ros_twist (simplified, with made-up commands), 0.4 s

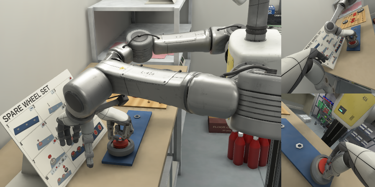R 495 127 66, 1 -1 -100, -98 -21 0, 0, tips 18 40 122, 19 62 124, 7 48 68, -11 46 61. L 501 443 231, 0 0 -100, -71 70 -1, 104, tips 9 10 133, 25 -112 135, 6 -113 135, -11 -113 131. Base. Camera 190 1121 708, 20 -89 -41, -98 -20 -4

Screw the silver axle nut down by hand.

right_twist: {linear: {x: 0.001, y: -0.004, z: 0.001}, angular: {x: 0.00, y: -0.01, z: -2.06}}
right_gripper: {position: 0.000}
right_thumb: {thumb_x: 0.000, thumb_y: 0.000, thumb_z: 0.000}
right_index: {index_x: 0.000, index_y: 0.000, index_z: 0.000}
right_middle: {middle_x: 0.000, middle_y: 0.000, middle_z: 0.000}
right_ring: {ring_x: 0.000, ring_y: 0.000, ring_z: 0.000}
left_twist: {linear: {x: 0.000, y: 0.000, z: 0.000}, angular: {x: 0.00, y: 0.00, z: 0.00}}
left_gripper: {position: 0.104}
left_thumb: {thumb_x: 0.000, thumb_y: 0.000, thumb_z: 0.000}
left_index: {index_x: 0.000, index_y: 0.000, index_z: 0.000}
left_middle: {middle_x: 0.000, middle_y: 0.000, middle_z: 0.000}
left_ring: {ring_x: 0.000, ring_y: 0.000, ring_z: 0.000}
cmd_vel: {linear: {x: 0.000, y: 0.000}, angular: {z: 0.000}}
